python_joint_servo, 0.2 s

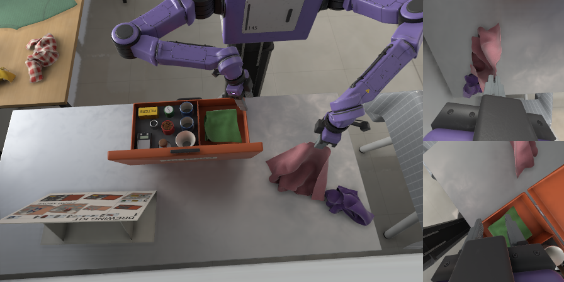R joints 86 63 91 141 -77 -80 38, 363 -99 193, 17 35 -92, 90 -44 0, 50. L joints 117 29 58 88 -44 -82 -37, 565 126 220, 9 -4 -100, -93 35 -10, 3. Torso joints 836. Base. Camera 918 -257 1111, -40 2 -92, 7 100 -1
right.servo_j([1.496, 1.102, 1.581, 2.456, -1.339, -1.389, 0.657])
right.gripper.move(0.050)
left.servo_j([2.035, 0.505, 1.017, 1.541, -0.775, -1.423, -0.646])
left.gripper.move(0.003)
torso.move(0.836)
base.move(0.000, 0.000, 0.000)

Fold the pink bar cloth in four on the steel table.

right.servo_j([1.497, 1.102, 1.581, 2.457, -1.340, -1.390, 0.658])
left.servo_j([2.152, 0.555, 1.054, 1.639, -0.731, -1.480, -0.573])
left.gripper.move(0.000)
